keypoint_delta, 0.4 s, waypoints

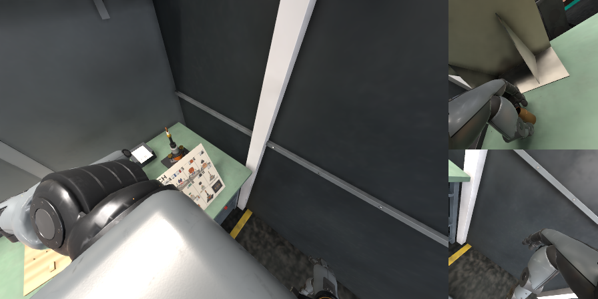R 305 711 -22, -1 100 1, 64 0 76, 96, tips 17 -13 122, 29 106 123, 6 107 125, -18 107 121. L -399 756 308, 2 100 -1, -95 2 31, 35, tips 17 -21 124, 26 -73 124, 6 -72 124, -13 -40 67. Base. Head 40 52. Camera 1594, 0 78 62, 100 0 0

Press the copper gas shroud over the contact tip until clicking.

R500500500500500500500500500t500500500i500500500m500500500r500500500 L500500500510500497490500503t500494500i500504500m500504500r500500500 B500500500
